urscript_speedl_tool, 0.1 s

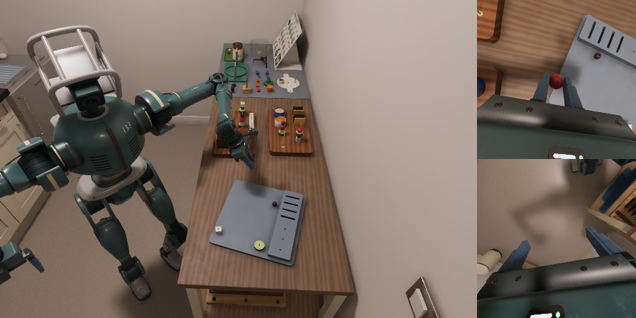R -580 778 332, 0 100 0, 72 0 70, 110. L 60 888 888, 50 87 -6, -11 0 -99, 27. Base. Camera 1011, 0 70 72, 100 0 0

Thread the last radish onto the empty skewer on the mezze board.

speedl(in_tool([0.000, 0.000, 0.000, 0.00, 0.00, 0.00]), a=5) # right
rq_move(0) # right
speedl(in_tool([0.092, -0.213, 0.007, 0.01, 0.00, -0.04]), a=5) # left
rq_move(198) # left
set_base([0.000, 0.000, 0.00])
